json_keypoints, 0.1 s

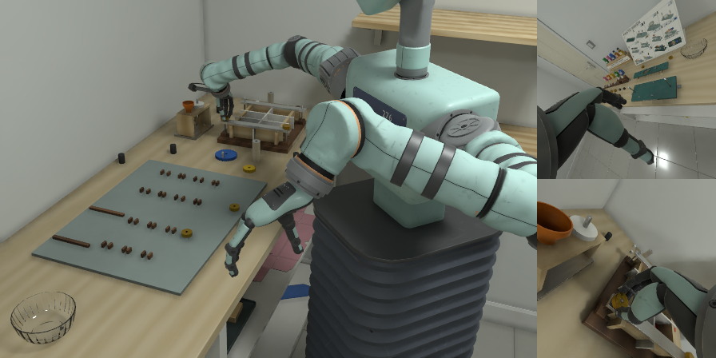R 123 -798 87, -1 0 -100, -74 -68 0, 17, tips 8 24 104, 20 54 105, 6 54 104. L 484 315 361, 0 0 -100, -100 0 0, 81, tips 13 10 103, 18 -89 104, 3 -90 105. Base. Camera 754 893 828, -38 -79 -48, -91 42 2
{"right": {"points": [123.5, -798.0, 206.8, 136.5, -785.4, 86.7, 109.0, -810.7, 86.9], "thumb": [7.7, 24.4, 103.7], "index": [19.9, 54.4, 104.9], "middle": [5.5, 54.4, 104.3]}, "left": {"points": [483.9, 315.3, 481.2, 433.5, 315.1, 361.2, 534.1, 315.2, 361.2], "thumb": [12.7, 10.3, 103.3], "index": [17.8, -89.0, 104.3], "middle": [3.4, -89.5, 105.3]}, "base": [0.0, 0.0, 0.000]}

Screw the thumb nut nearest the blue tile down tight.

{"right": {"points": [124.7, -798.7, 207.0, 131.8, -790.3, 87.0, 116.0, -807.2, 87.1], "thumb": [12.7, 31.4, 101.7], "index": [19.4, 49.9, 104.0], "middle": [5.0, 50.9, 103.3]}, "left": {"points": [484.3, 314.8, 481.1, 434.0, 314.6, 361.1, 534.6, 314.7, 361.1]}, "base": [-0.1, -0.1, 0.000]}
